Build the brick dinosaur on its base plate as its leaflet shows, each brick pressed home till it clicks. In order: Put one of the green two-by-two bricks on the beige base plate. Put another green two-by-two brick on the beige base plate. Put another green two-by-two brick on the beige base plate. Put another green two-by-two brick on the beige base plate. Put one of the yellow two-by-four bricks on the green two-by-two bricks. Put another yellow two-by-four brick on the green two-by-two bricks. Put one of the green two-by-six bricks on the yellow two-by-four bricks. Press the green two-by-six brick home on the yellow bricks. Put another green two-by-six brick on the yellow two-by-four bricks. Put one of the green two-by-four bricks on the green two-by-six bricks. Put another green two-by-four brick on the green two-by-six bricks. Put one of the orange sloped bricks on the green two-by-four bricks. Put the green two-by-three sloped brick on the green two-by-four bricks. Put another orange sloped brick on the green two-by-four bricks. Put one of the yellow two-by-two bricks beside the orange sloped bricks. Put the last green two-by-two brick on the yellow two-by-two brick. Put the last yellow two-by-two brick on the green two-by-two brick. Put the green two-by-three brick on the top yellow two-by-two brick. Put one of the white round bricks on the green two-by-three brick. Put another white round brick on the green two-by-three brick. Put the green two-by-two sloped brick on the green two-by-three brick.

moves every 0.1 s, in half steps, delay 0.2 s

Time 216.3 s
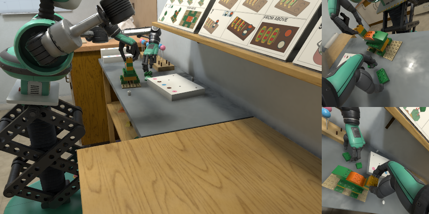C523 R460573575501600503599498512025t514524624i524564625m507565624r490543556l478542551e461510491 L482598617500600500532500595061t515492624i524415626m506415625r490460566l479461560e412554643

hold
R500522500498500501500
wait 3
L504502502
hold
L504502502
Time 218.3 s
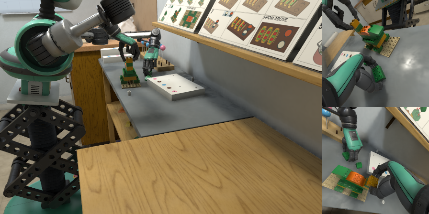C523 R460573575501600502599499512032t514521624i524567626m506568625r490543556l478542551e461510491 L482605619500600500532500595050t515486624i524419626m506421625r490460566l479461560e411557643

R509464404498530501500t500499500i500503500l500499503 L497494499t500501500i500506500m501500500
R510474375498538501500r500500504 L494466494t500493499i500504499m500504499r500500499e494482509
R511478369497542499500r500500502l500500502 L485436488500498500500t501477496i499510498m500510497r500500497l500499498e488472518
R510480375496540500500t500501500r500500502e470480410 L465422472502492499500t503462489i498516496m499517494l501500497
R508482388496536500500r500500502e462478415 L446426454502486499500t504460487i498518495m499518493r500500497l501499497
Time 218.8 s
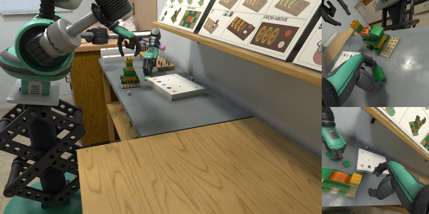C523 R461564559501600502600499495047t515516624i524577626m506577625r490541563l478540556e459506478 L481603618500600500531500595045t515485624i524425626m506424626r490460566l479461560e411556644

R506488413497528502500l500500502e468488432 L437422443500484500500t504460486i498521495m499521493r500500497l501499497
R503494438498520501500 L437414439499482503500
R503498467498510501500 L440410432499480503500r500500497l500500498
Rl501499501 L440414425500476500500r500500497l500500498
L445422414498472501500
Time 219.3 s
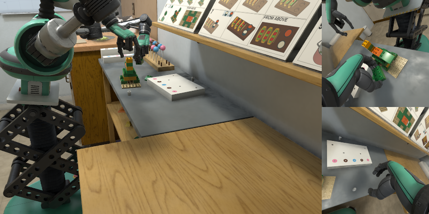C523 R463560534501600501595500468046t515516624i524577626m506577625r490540566l478540559e452504458 L469582607501600500521499598041t515481624i523425625m506425625r490460561l479460555e401550652

R500500500 L453432409498466501500r499499497l500499498e490472506
L474458407498464501500e503476498
L495482415498466501500e515484493
L509504437498474501500r500499499l500499498
L512516464497484499500
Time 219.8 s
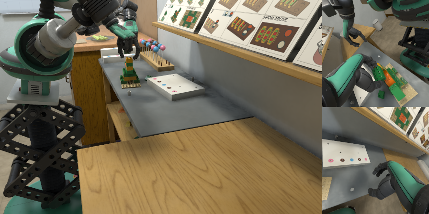C523 R463560532500600500594500467046t515516624i524577626m506577625r490540566l479539560e452504457 L458564585500600501495499600041t515481624i523425625m506425625r490459558l479459552e397543655

L509518485499492498500
L504516495r500499499
hold
L500504500
hold
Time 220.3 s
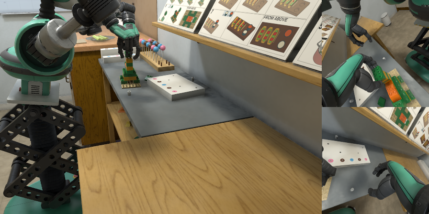C523 R463560532500600500594500467046t515516624i524577626m506577625r490540566l479539560e452504457 L459567576500600500482500598041t515481624i523425625m506425625r490458556l478458551e400544653

hold
hold
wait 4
L496498498
hold
hold
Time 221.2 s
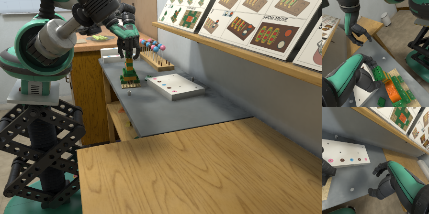C523 R463560532500600500594500467046t515516624i524577626m506577625r490540566l479539560e452504457 L460567576500600500482500598041t515481624i523425625m506425625r490457556l478458550e400544653

hold
L503500498498500501500
L504500495
L504500495497502499500
L501502497
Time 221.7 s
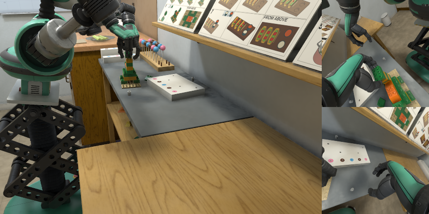C523 R463560532500600500594500467046t515516624i524577626m506577625r490540566l479539560e452504457 L460567575500600500482500598041t515481624i523425625m506425625r490457556l478458550e400544653

L502504499
L503504498
L503504498
L502504496
L502504496
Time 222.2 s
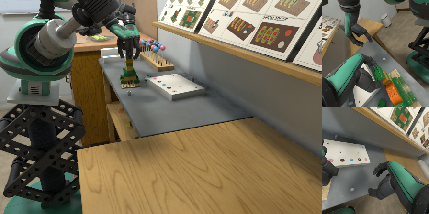C523 R463560532500600500594500467046t515516624i524577626m506577625r490540566l479539560e452504457 L460568575500600499483501598041t515481624i523425625m506425625r490457556l478458550e400545653

L501506497
hold
L497508499
L498510501
L497512502
L498518504
L499524503
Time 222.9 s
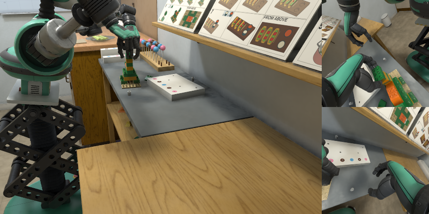C523 R463560532500600500594500467046t515516624i524577626m506577625r490540566l479539560e452504457 L460569574501600499483501598041t515481624i523425625m506425625r490457556l478458550e401545653

L500526504
L499530506
hold
hold
hold
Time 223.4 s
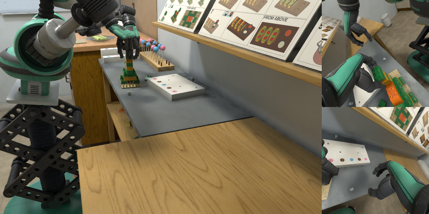C523 R463560532500600500594500467046t515516624i524577626m506577625r490540566l479539560e452504457 L460569574502600498483502598041t514481624i523425625m506425625r490457556l478458550e400545653

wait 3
L499518506
L499508506
L499498506
L499490506
L499486503
hold
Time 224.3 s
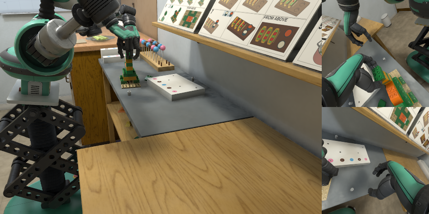C523 R463560532500600500594500467046t515516624i524577626m506577625r490540566l479539560e452504457 L460569575500600499483501598041t515481624i523425625m506425625r490457556l478458550e400545653

hold
R500500500
hold
hold
hold
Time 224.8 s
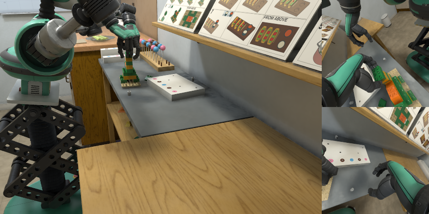C523 R463560532500600500594500467046t515516624i524577626m506577625r490540566l479539560e452504457 L460567575500600499483501598041t515481624i523425625m506425625r490457556l478458550e400545653

L498500501494498502500
L500500504489496502500
L502502503
L503504501
L502504496
L503506498
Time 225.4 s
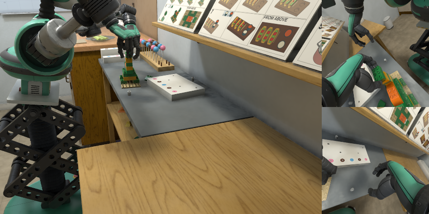C523 R463560532500600500594500467046t515516624i524577626m506577625r490540566l479539560e452504457 L460567576500600494481506598041t515481624i523425625m506425625r490457556l478458550e399546654

L503506498
L503506498e498496501
hold
L501506497
hold
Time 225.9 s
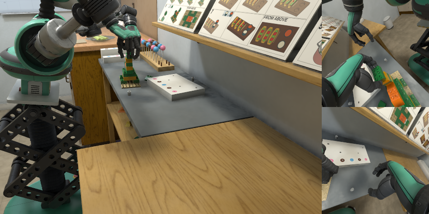C523 R463560532500600500594500467046t515516624i524577626m506577625r490540566l479539560e452504457 L461569575500600494481506598041t515481624i523425625m506426625r490457556l478458550e399546653

L497506499
L497508502
L497512502
L499518503498500501500
L499524503
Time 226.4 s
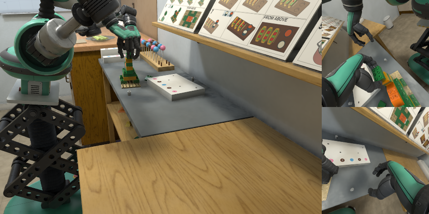C523 R463560532500600500594500467046t515516624i524577626m506577625r490540566l479539560e452504457 L461569575500600494481506598041t515481624i523425625m506425625r490457556l478458550e399546654

L500528504498500501500
L499532506
hold
hold
L500530504
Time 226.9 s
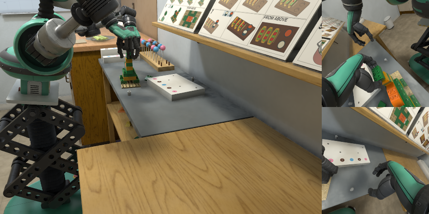C523 R463560532501600500594500467046t515516624i524577626m506577625r490540566l479539560e452504457 L461569575501600493481507598041t514481624i523425625m506425625r490457556l478458550e398546654

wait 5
L499522506
L499516506
L500510504
L500504504
L498502504
hold
